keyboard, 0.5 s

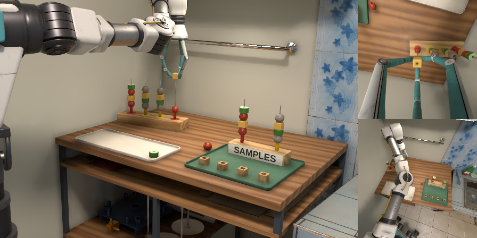R -4 277 1737, 0 100 0, -60 0 80, 24, tips 0 -19 199, 18 10 199, -15 8 199. Base. Camera 501, 1 26 97, 100 -2 0

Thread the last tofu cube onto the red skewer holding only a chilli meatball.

> f3 s2 x15
